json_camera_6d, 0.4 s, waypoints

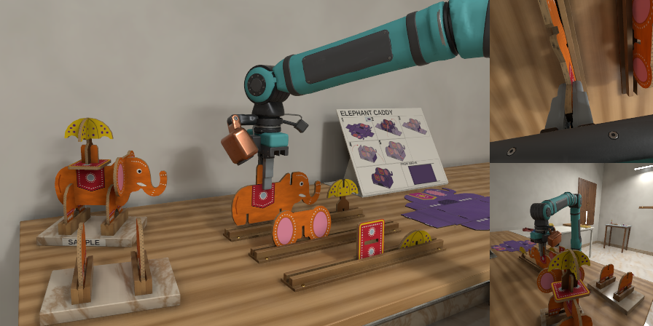R 47 47 925, -2 98 20, 48 18 -86, 6. Camera 348, 2 -98 -20
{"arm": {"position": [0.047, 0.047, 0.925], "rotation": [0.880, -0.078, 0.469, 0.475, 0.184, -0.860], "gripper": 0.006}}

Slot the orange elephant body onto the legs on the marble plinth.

{"arm": {"position": [-0.017, -0.026, 0.835], "rotation": [0.903, -0.071, 0.424, 0.430, 0.189, -0.883], "gripper": 0.000}}
